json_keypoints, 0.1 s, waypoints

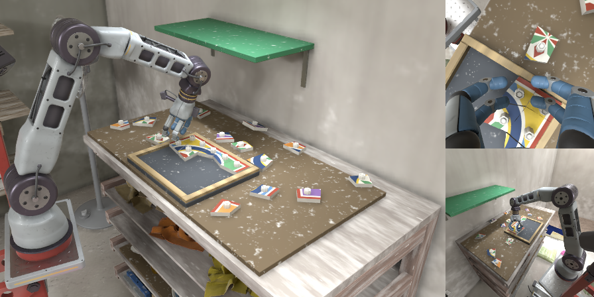R 786 128 77, -26 23 -94, 68 73 -1, 34, tips 18 -25 131, 18 25 130, -18 25 130, -18 -25 130. Base. Camera 396 -1129 712, 37 80 -47, 91 -42 0
{"arm": {"points": [817.3, 100.3, 189.6, 767.3, 107.7, 77.4, 804.0, 147.4, 76.7], "thumb": [18.4, -25.2, 130.6], "index": [18.4, 24.8, 130.4], "middle": [-18.4, 25.1, 130.3], "ring": [-18.4, -25.1, 130.5]}, "base": [0.0, 0.0, 0.000]}

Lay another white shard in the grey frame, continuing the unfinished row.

{"arm": {"points": [775.2, 172.2, 198.5, 756.2, 148.7, 79.1, 799.2, 183.0, 78.2], "thumb": [18.4, -25.6, 130.2], "index": [18.4, 25.0, 130.0], "middle": [-18.4, 25.5, 130.2], "ring": [-18.4, -24.8, 130.4]}, "base": [-0.2, 0.0, -0.001]}
